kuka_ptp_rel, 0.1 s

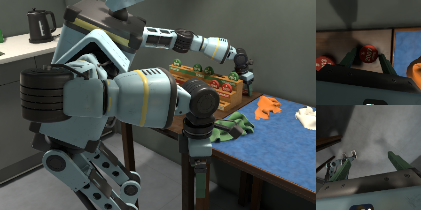R joints 62 105 -42 120 -81 80 -161, 336 -507 957, 0 0 -100, 0 -100 0, 110. L joints 104 31 -103 33 91 -58 -144, 693 444 774, 22 13 -97, 50 -87 0, 68. Torso joints 412. Base. Camera 261 -1139 1442, -2 91 -42, 100 1 -4

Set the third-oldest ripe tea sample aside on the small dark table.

L: PTP_REL {A1 -0.05, A2 -0.18, A3 0.07, A4 -0.32, A5 0.06, A6 -0.04, A7 -0.17}
L: GRIP(41.9)
